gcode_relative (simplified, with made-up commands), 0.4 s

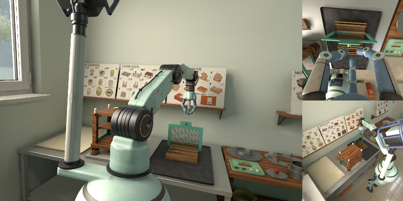R 648 -167 292, 3 0 -100, -46 -89 -1, 23, tips 0 -20 146, 17 10 147, -17 10 146. Base. Camera -624 -226 533, 96 25 -14, 26 -96 5

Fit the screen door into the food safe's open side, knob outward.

G91 G1 X5.4 Y-5.2 Z-14.1 A0.3 B0.0 C-2.2 S23.2
